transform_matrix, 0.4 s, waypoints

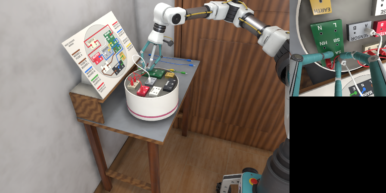R 715 -215 926, 25 26 -93, 63 68 36, 16, tips 0 -18 199, 11 6 198, -10 8 199. Base. Camera 351 764 1553, 29 -73 -61, -94 -32 -7
matrix: -0.730 0.634 0.254 0.715 0.683 0.684 0.256 -0.215 -0.011 0.360 -0.933 0.926; gripper: 0.016; thumb: 0.000 -0.018 0.199; index: 0.011 0.006 0.198; middle: -0.010 0.008 0.199
base: 0.000 0.000 0.000

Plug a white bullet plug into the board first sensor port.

matrix: -0.730 0.642 0.232 0.715 0.683 0.692 0.235 -0.215 -0.010 0.329 -0.944 0.945; gripper: 0.019; thumb: 0.000 -0.019 0.199; index: 0.010 0.010 0.198; middle: -0.009 0.011 0.197
